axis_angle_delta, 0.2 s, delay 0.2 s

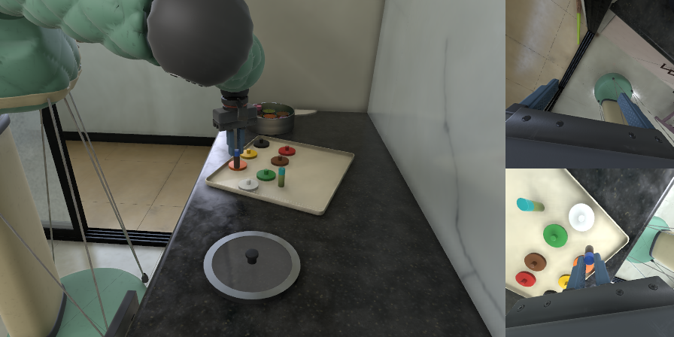R 569 -180 87, 0 0 -100, -97 -26 0, 16. L 456 451 242, 0 0 -100, 0 -100 0, 110. Base. Camera 393 -1066 515, 22 85 -47, 97 -24 0

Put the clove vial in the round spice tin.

right position: 3.8 7.6 3.6; rotation: -0.01 0.01 -1.00 14.9; gripper: 0.9
left position: 0.0 0.1 -0.1; rotation: 0.43 0.90 -0.01 0.1
